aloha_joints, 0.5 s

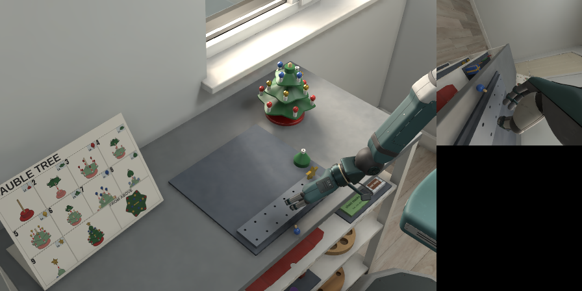R joints -50 12 142 -31 -41, 374 355 75, 57 7 -82, 14 97 18, 24, tips 15 27 124, 24 66 125, 6 67 126. Torso joints 585. Camera -146 1190 1195, 52 -52 -68, -71 -71 0
[-0.869, 0.203, 2.477, -0.537, -0.712, 0.25, 0.015, 0.027, 0.124, 0.024, 0.066, 0.125, 0.006, 0.067, 0.126, 0.585]

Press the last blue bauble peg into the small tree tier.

[-0.997, 0.356, 2.541, -0.882, -0.895, 0.25, 0.015, 0.027, 0.124, 0.024, 0.067, 0.126, 0.006, 0.067, 0.126, 0.585]
